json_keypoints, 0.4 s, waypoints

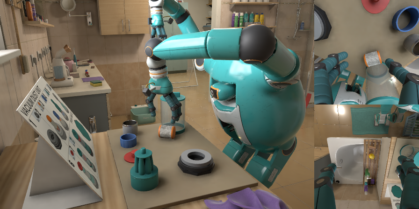R 319 -302 336, 0 0 -100, 0 100 0, 126, tips 0 -75 146, 12 74 147, -12 74 147. L 477 98 124, -13 -7 -99, 45 -89 0, 79, tips 0 49 146, 12 -47 146, -12 -47 146. Base. Camera 814 835 417, -37 -88 -30, -92 40 -3
{"right": {"points": [319.3, -301.9, 456.0, 319.2, -375.1, 336.1, 319.3, -229.0, 335.9], "thumb": [0.0, -74.9, 145.6], "index": [11.5, 73.6, 146.7], "middle": [-11.5, 73.6, 146.7]}, "left": {"points": [492.5, 106.2, 242.5, 499.0, 53.9, 123.9, 454.7, 142.7, 123.7], "thumb": [0.0, 48.9, 145.7], "index": [11.5, -47.5, 146.4], "middle": [-11.5, -47.4, 146.3]}, "base": [0.0, 0.0, 0.000]}

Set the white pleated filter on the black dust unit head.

{"right": {"points": [319.1, -302.1, 456.1, 319.2, -375.1, 336.1, 319.2, -229.0, 336.1]}, "left": {"points": [503.0, 50.5, 236.3, 504.9, -5.1, 118.9, 460.3, 84.2, 118.3], "index": [11.5, -47.9, 146.4], "middle": [-11.5, -47.8, 146.3]}, "base": [-0.2, -0.1, 0.000]}
